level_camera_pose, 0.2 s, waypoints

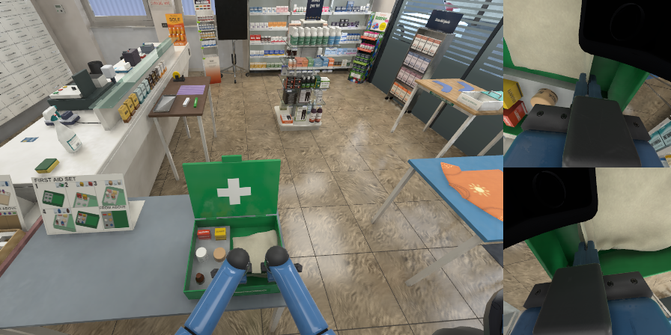R 79 888 315, -2 99 15, -7 -15 99, 4. L -46 888 307, -1 99 14, 6 14 -99, 6. Base. Camera 1727, 0 68 73, 100 0 0
R520722329498599515493485599004 L488722327499599514506514401006 B500500500

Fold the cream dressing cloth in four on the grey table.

R520702339498597525494474596005 L488702337498597525506525404006
